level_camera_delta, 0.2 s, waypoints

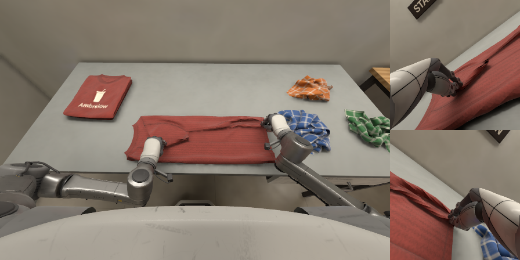R 350 606 418, 0 88 48, 1 -48 88, 0, tips 18 46 134, 26 54 136, 7 50 134, -11 51 132. L -152 602 297, 1 88 47, -1 47 -88, 0, tips 20 -59 131, 31 -60 137, 6 -43 129, -12 -51 131. Base. Head 0 57. Camera 1435, 0 84 54, 100 0 0

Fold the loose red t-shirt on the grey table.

R500500488499500500526t497480500i498518499m500522500r500519499 L500500486494500500528t494533503i495486498m502470506r501480500 B500501500
